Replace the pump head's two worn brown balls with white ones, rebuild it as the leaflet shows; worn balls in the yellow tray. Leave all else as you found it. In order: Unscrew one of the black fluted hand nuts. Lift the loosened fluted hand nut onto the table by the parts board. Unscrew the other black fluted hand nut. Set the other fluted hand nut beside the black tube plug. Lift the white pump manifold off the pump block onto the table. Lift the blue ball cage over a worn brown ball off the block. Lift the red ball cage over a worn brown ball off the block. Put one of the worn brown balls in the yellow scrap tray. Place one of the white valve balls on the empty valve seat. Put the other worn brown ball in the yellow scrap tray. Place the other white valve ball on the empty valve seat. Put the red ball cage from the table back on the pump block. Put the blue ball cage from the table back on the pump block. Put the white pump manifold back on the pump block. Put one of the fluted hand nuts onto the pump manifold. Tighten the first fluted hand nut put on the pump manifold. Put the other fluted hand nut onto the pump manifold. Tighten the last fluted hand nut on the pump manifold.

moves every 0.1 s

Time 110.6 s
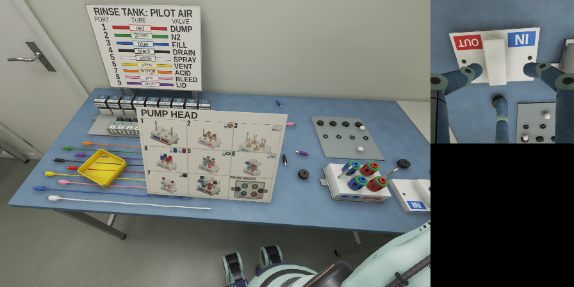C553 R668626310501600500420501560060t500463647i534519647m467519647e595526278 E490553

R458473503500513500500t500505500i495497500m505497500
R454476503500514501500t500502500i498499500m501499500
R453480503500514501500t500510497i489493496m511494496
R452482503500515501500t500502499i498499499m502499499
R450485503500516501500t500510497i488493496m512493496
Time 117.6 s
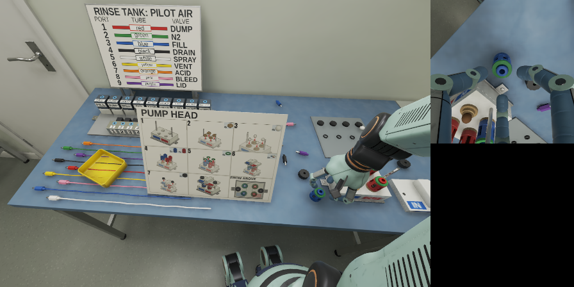C553 R582628308500600501470499595045t500470646i527515647m474515646e546505255 E490553

R514455505499509500500
R527464511499518500500
R539475516499526500500
R545487518500531501500
R548495519500533500500
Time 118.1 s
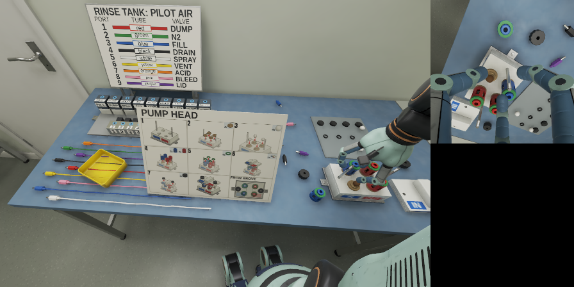C553 R598611315499600500508500600045t500470646i527515647m474515646e548505257 E490553

R548501518500532500500
R548505518500532500500
R544509517500529499500
R537511515500525499500
R526511511500518499500
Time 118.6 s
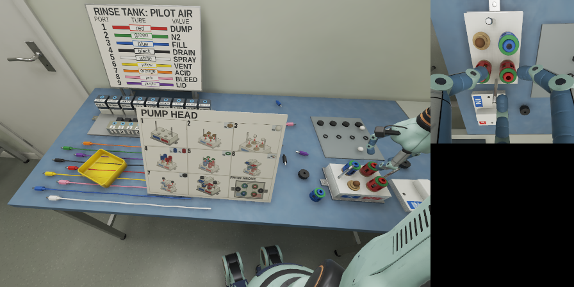C553 R622614324499600500559501580045t500470646i527515647m474515646e564511272 E490553

R515509506500511499500
R507506503
R503504501501502499500
hold
R500501500500500500500
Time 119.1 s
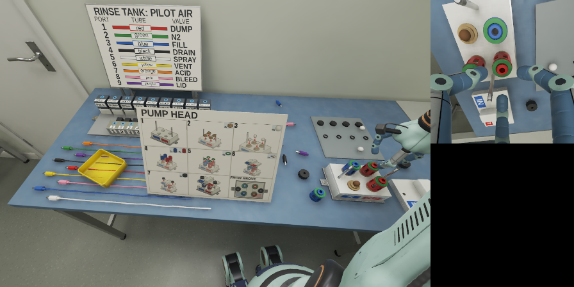C553 R626618326500600500568500574045t500470646i527515647m474515646e568513275 E490553

hold
hold
R499508501
R498517501
R498521501
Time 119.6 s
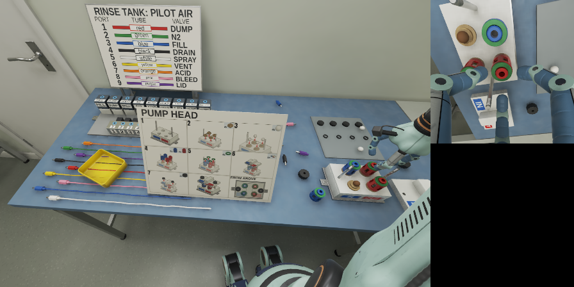C553 R626621326500600500567500574045t500470646i527515647m474515646e569514276 E490553

R499520500
R500516500
R500511500
R500505500
hold
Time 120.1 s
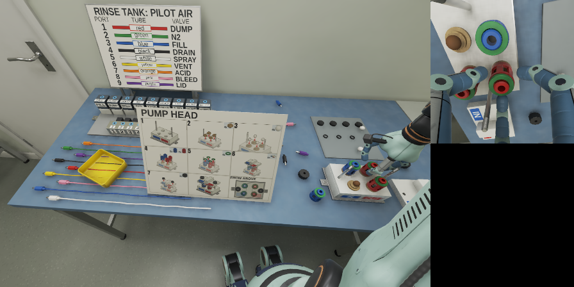C553 R625629326500600500568500574045t500470646i527515647m474515646e571516279 E490553

hold
Rt500504500i495497500m504498500
hold
Rt500504500m504498500
Rt500504500i495497499m504498500
Rt500504500i495497500m504498500
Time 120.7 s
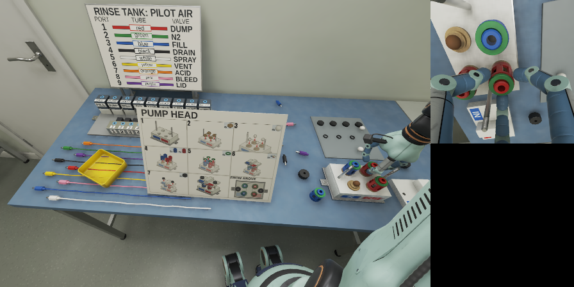C553 R625629326500600500567500574035t500474646i522512647m478513646e571516279 E490553

Rt500504500m504498500
R500501500t500501499i498499499m502498499
Rt500504498i494496497m506496497
Rt500507497i490494495m510494495
Rt500508497i489494495m511494495
R500498500
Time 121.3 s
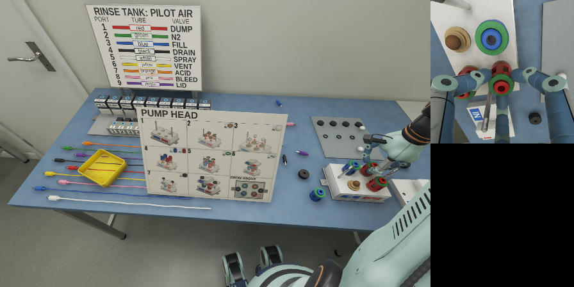C553 R625629326500600500567500574031t500476646i520511646m479512646e571516279 E490553

R500494500
R500490500m510494496
R500488499
R502485501
R506481503
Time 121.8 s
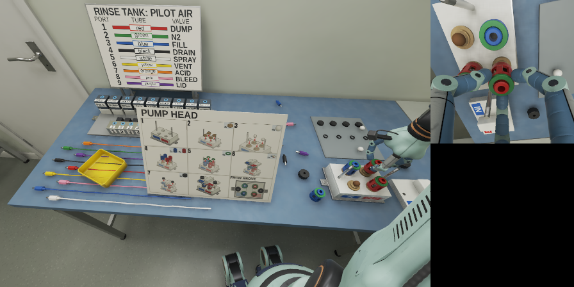C553 R626624326500600500567500574031t500476646i520511646m479512646e569514277 E490553

R517484509
R533495517
R544508522
R546519521
R540529512
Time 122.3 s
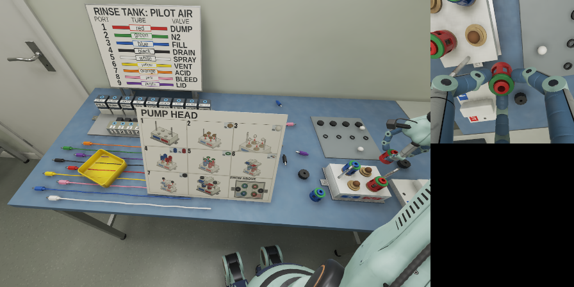C553 R643623335499600500568501574031t500476646i519511646m479512646e582523285 E490553

R530538501
R519538496
R510531496
R503522497
R500514498
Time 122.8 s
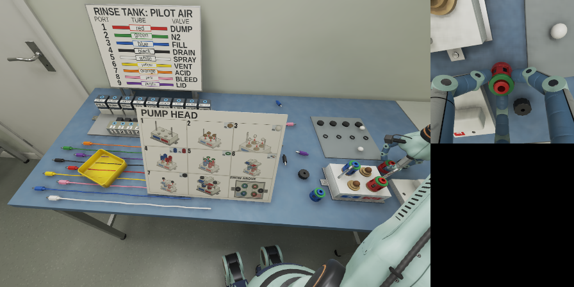C553 R653640334499600500568501574031t500476646i519511646m479512646e592532290 E490553

R499507499500500499500
hold
R500500500
hold
hold
Rt500504499i495497498m505497498
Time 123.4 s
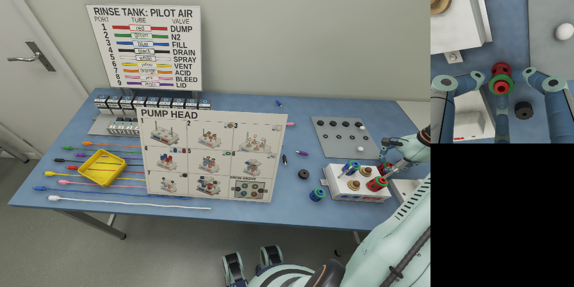C553 R652642334500600500567500574031t500476646i519511646m479512646e592532290 E490553

Rt500499500i499500500m501500500
Rt500498500i502501500m498501500
Rt500496500i504502500m496502500
Rt500496500i504502500
Rt500497500
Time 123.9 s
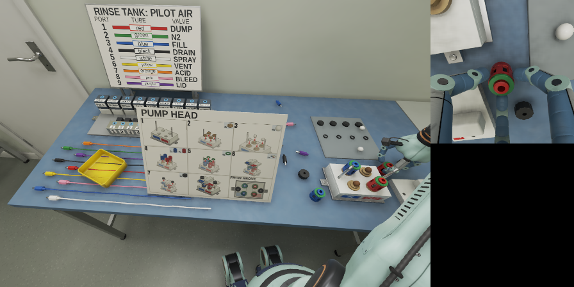C553 R652642334500600500567500574040t500471646i523513646m476514646e592532290 E490553

Ri503502500m498501500
Rt500499500i503502500
R500494500m499501500
R500484500
R499471500
R498458499500499500500
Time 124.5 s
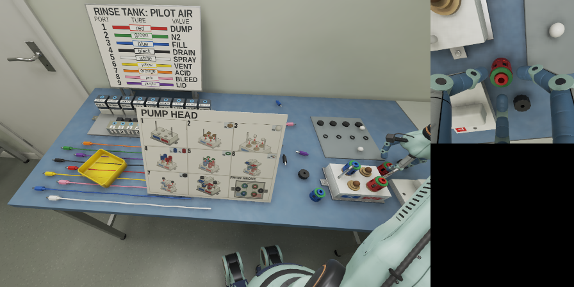C553 R652637334500600500567500574044t500470646i526515647m474515646e590530289 E490553

R493451496500495500500
R485451492500489500500
R474457488500482500500
R465465483500476500500
R458476480499471500500
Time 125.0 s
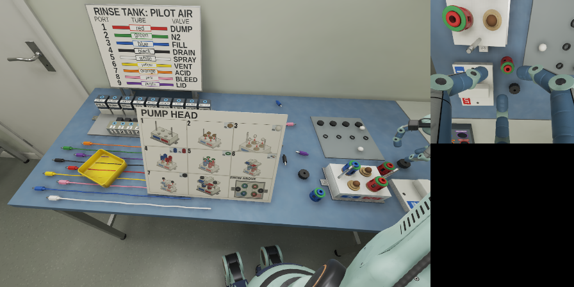C553 R642611329501600501546499589044t500470646i527515647m474515646e576517278 E490553

R454486478499467501500
R452497478499466501500
R452507477499466500500
R457517479499469500500
R464526483499474501500
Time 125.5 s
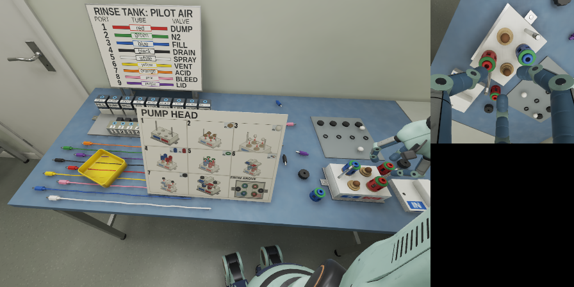C553 R617611317501600501487500599044t500470646i527515647m474515646e558508266 E490553

R476527489499482501500
R488522494500491501500
R495515498
R498509500
R500504500500500500500
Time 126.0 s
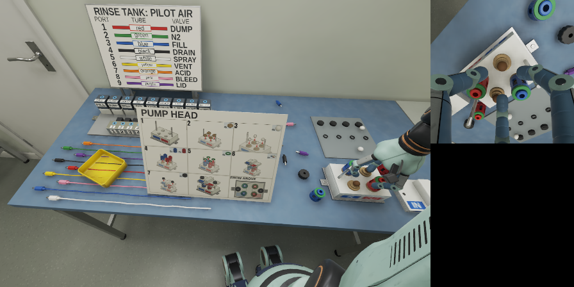C553 R610621313500600500470500595044t500470646i527515647m474515646e557508266 E490553

hold
hold
hold
R500509500
R500517500
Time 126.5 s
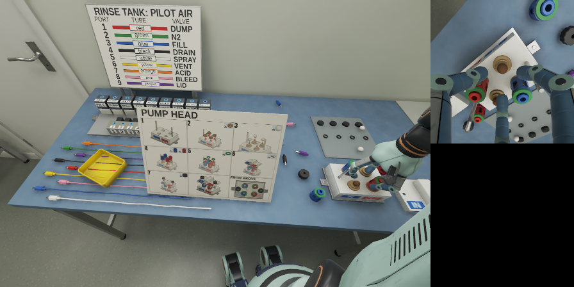C553 R610623313500600500470500595044t500470646i527515647m474515646e557508267 E490553

R500521500
R500521500
R500516500
R500510500
R500505500
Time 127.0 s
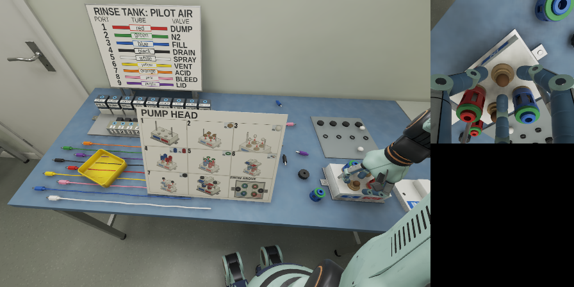C553 R610633313500600500470500595044t500470646i527515647m474515646e561510271 E490553

R499502500
hold
R500500500
Rt500504500i495498500m504498500
hold
Rt500504500
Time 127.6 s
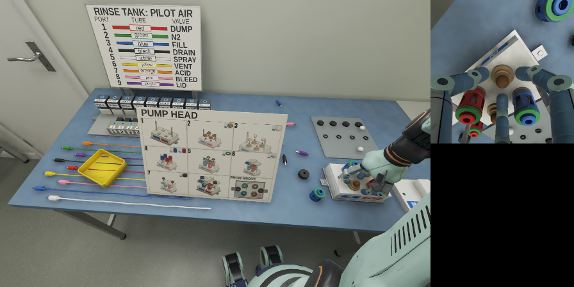C553 R610633313500600500470500595039t500473646i524514647m476514646e562510271 E490553

Rt500504500i496497500m504498500
Rt500504500i496497500m504498500
Rt500504500i496497500m504498500
Rt500504500i495498500m504498500
Rt500504500i495498500m504498500
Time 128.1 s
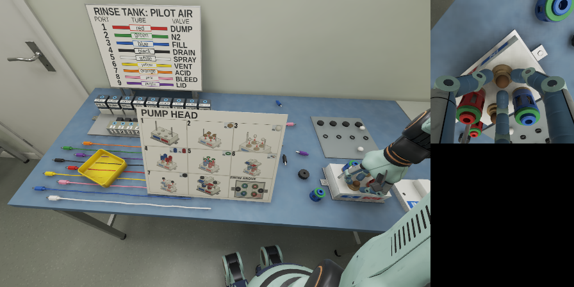C553 R610633313500600500470500595027t500478646i518510647m481511646e562510271 E490553

Rt500504500i495498500m504497500
Rt500504500i495497500m504497500
Rt500504500i496497500m504497500
Rt500504500i498498500m504498500
Rt500499500i500500499m504498500
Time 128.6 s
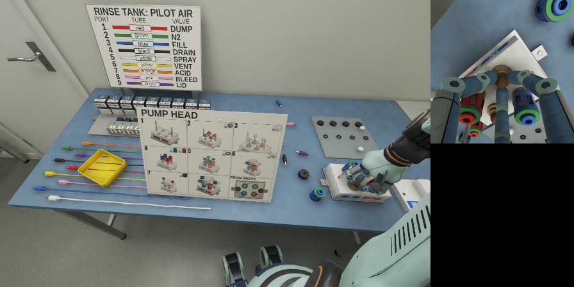C553 R610633313500600500470500595016t500483647i514508648m486508647e562510271 E490553

Rt500501499i496497498m502499499
Rt500505497i491495495m506496496
Rt500507497i490494495m507496495
R500499500i491495496m507496496
R500492500
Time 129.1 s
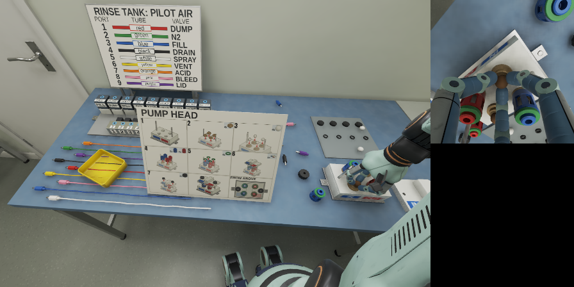C553 R610633313500600500470500595014t500484646i513507646m487507646e561510271 E490553

R500482500
R499468500
R496458499
R480461497499501500500
R462469496499502501500t500507497i490494495m508496496
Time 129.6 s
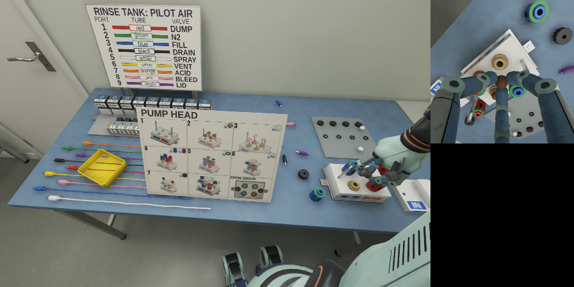C553 R606616313500600500471500596014t500484646i512507647m487507646e552506262 E490553

R453476496500502501500t500508497i489493494m509495495
R449481496500503501500m510495495
R448484495500503501500
R448485496500503501500
R447486496500503501500t500508496
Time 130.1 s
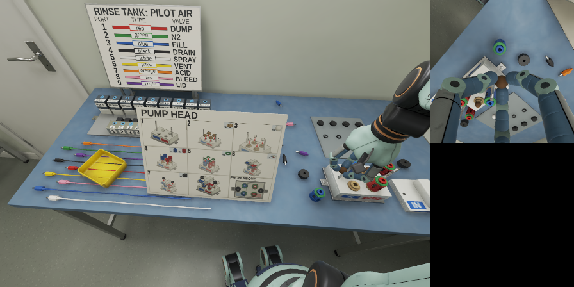C553 R579605310501600501476500597014t500484646i512507647m487507646e539504242 E490553

R447488497500503502500
R446489498500502502500
R445490498500502502500
R447490498500503502500
R446490499500503502500
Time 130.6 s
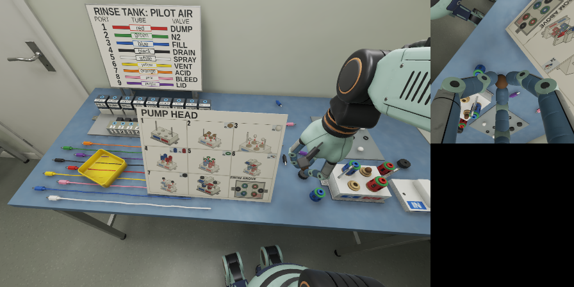C553 R550599309500600501481499598014t500484646i512507647m487507646e544504227 E490553

R446492500500503502500
R445493501500503502500
R446493502500502502500
R445494503500502502500
R444495504500503502500
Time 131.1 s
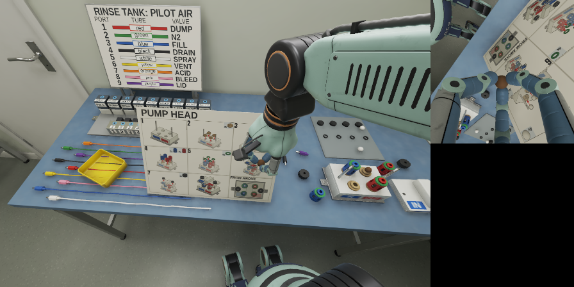C553 R521594309500600502486498599014t500484646i512507647m487507646e555504232 E490553

R445495504499503502500
R445496505499503502500
R444497506500503502500
R445498506500502502500
R445499506500502502500
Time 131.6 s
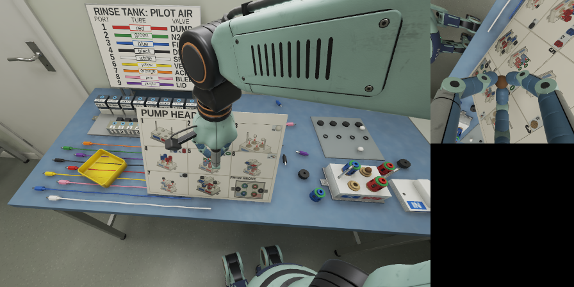C553 R492592311499600501491498600014t500484646i512507647m487507646e550504249 E490553

R444500508500503502500
R444501508
R445503509500502501500
R444504509500503501500
R445505509500503502500
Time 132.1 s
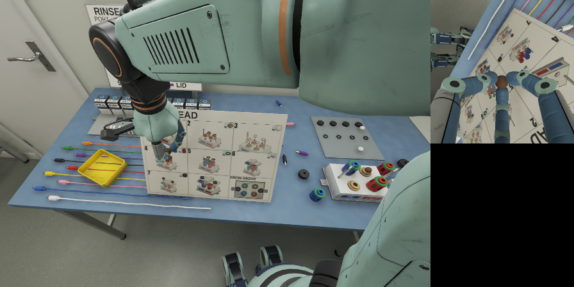C553 R462592315498600501496498600014t500484646i512507647m487507646e532509264 E490553

R445506510501502502500
R445508510501502501500
R445510510500502501500
R446512511500502502500
R447515511500502502500
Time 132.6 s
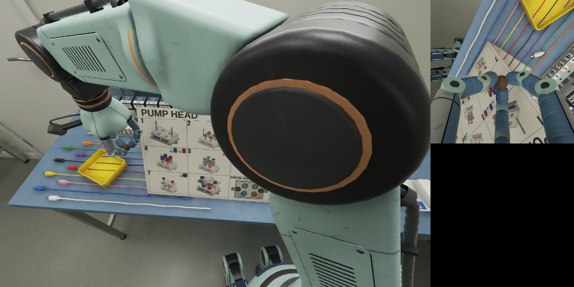C553 R433596321497600502500498600014t500484646i512507647m487507646e509520275 E490553

R448518511500502501500
R449522511501502501500
R452528510501502501500i490492494m509494495
R455533509500502501500
R461540508500502501500
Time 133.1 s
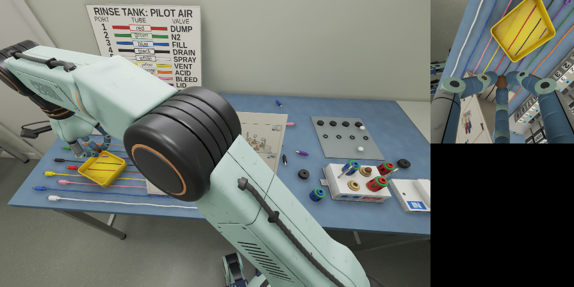C553 R407609326497600502505498600014t500484646i512507647m487507646e486543282 E490553

R469546507
R480548505501501502500
R489547502
R496535501
R499523500
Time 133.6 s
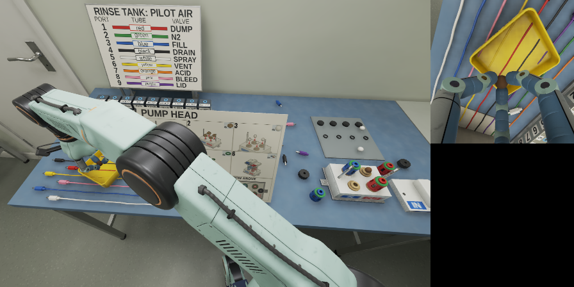C553 R398632328496600502506498600014t500484646i512507647m487507646e477558285 E490553

R500513500t500507497i491494495m507495496
R500508500t500506497i493494496m506496497
hold
hold
Ri493495496
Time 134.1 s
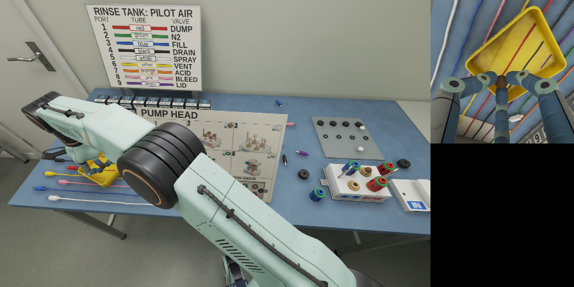C553 R398636328495600503506498600014t500484646i513507647m487507646e477559285 E490553

hold
R499502500
R497509503501497500500
R496517505501495501500
R497520504501496501500
R499520502
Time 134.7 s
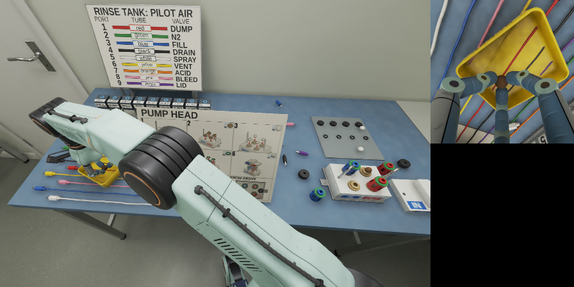C553 R397642329494600503501497600014t500484646i513507647m487507646e476563286 E490553

R500514501
R500509500
hold
R500501500
hold
hold
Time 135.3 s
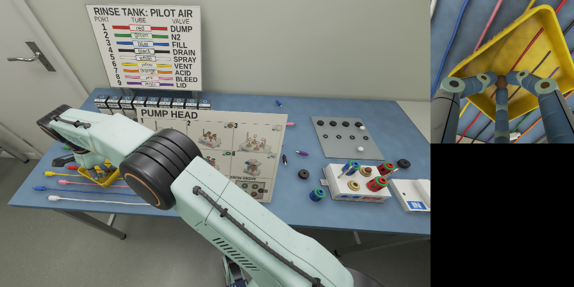C553 R396646329494600504501496600014t500484646i513507647m487507646e475564286 E490553

Rt500503499i496497498m503498499
Rt500501500i499500500m501500500
Rt500498500i502501500m498501500
Rt500496500i504502500m497502500
hold
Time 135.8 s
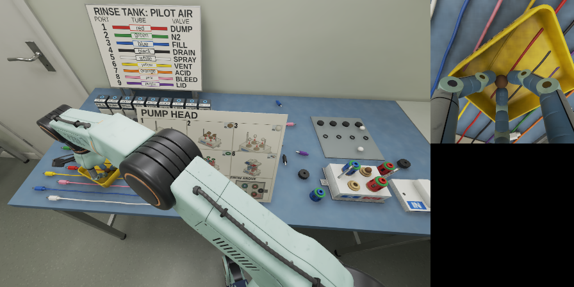C553 R396646329494600504501496600020t500481646i515508647m485508646e475564286 E490553

Ri503502500m497501500
Ri503502500m498501500
Rm498501500
R500494500
R500484500m499501500
R501470499
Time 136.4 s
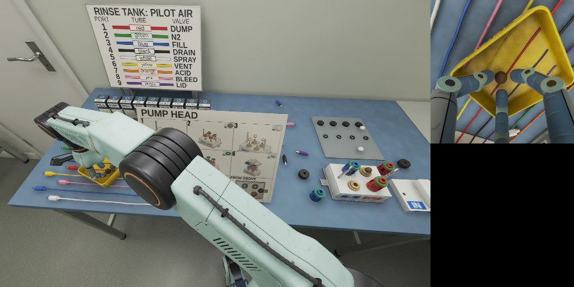C553 R396643329494600504501496600025t500479646i518510647m482510646e475563286 E490553

R503456498
R509449496
R516449492500499499500
R524452490
R531455489500499499500
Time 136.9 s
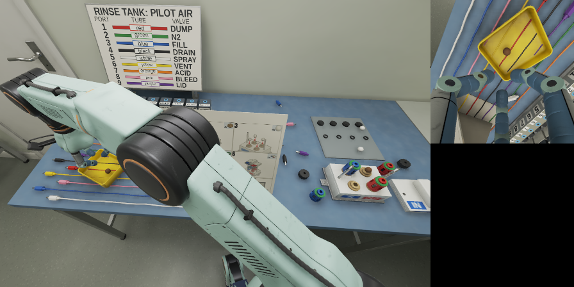C553 R403618326494600504500496600026t500479646i519511647m482510646e483546283 E490553

R536459489500499499500
R540461489500499499500
R542466490500499499500
R544468492500499498500
R546470493500499498500
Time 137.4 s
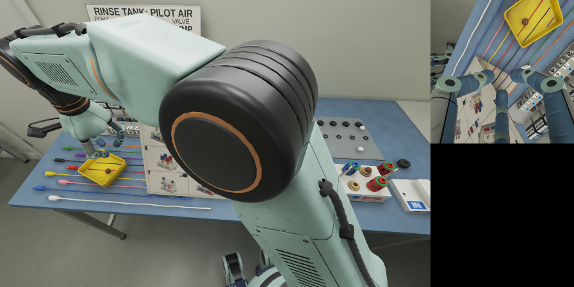C553 R424597321495600505498495600026t500479646i519511647m482510646e504524276 E490553

R547472494500499498500
R549475496500498498500
R551477497
R552479498499499498500
R552481500500498498500
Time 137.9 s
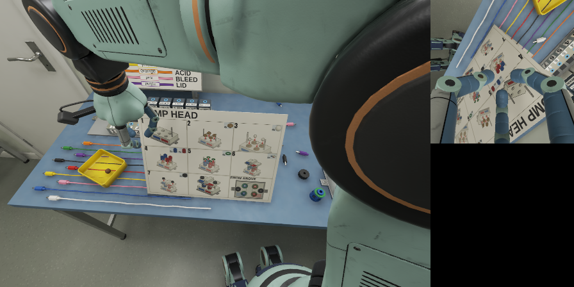C553 R451584319497600505495494600026t500479646i519511647m482510646e526511267 E490553

R552483502
R554485503500499498500
R555487504500498498500
R554489506500498498500
R554490507500498498500
